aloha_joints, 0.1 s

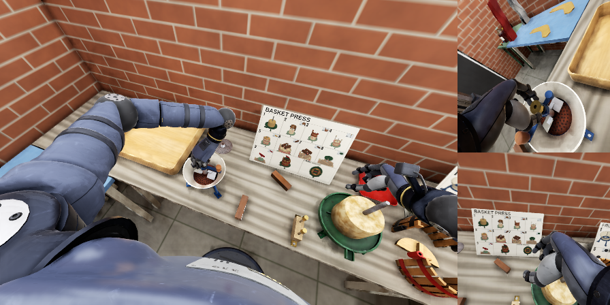R joints 1 79 -20 134 35 -49 94, 450 -269 1099, 18 47 -87, 93 -37 0, 27, tips 15 18 125, 15 76 125, 6 44 74, -10 40 66, -21 39 60. L joints 72 31 -101 82 88 -103 -163, 454 234 957, 0 0 -100, 80 -60 0, 22, tips 15 -30 124, 24 -68 125, 5 -66 124, -10 -40 62, -21 -40 56. Torso joints 867. Base. Head 17 55. Camera 120 21 1568, 55 17 -82, 29 -96 0
[1.254, 0.549, -1.762, 1.423, 1.528, -1.805, -2.852, 0.23, 0.015, -0.030, 0.124, 0.024, -0.068, 0.125, 0.005, -0.066, 0.124, -0.010, -0.040, 0.062, -0.021, -0.040, 0.056, 0.011, 1.375, -0.346, 2.346, 0.612, -0.863, 1.633, 0.28, 0.015, 0.018, 0.125, 0.015, 0.076, 0.125, 0.006, 0.044, 0.074, -0.010, 0.040, 0.066, -0.021, 0.039, 0.060, 0.867, 0.000, 0.000, 0.000, 0.297, 0.959]

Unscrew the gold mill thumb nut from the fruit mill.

[1.255, 0.553, -1.762, 1.414, 1.552, -1.798, -2.825, 0.08, 0.020, -0.067, 0.106, 0.021, -0.046, 0.118, 0.006, -0.048, 0.116, -0.010, -0.040, 0.059, -0.020, -0.040, 0.055, 0.013, 1.374, -0.346, 2.346, 0.612, -0.865, 1.632, 0.28, 0.015, 0.018, 0.125, 0.015, 0.076, 0.125, 0.006, 0.043, 0.075, -0.010, 0.040, 0.066, -0.021, 0.039, 0.059, 0.867, 0.000, 0.000, 0.000, 0.298, 0.959]
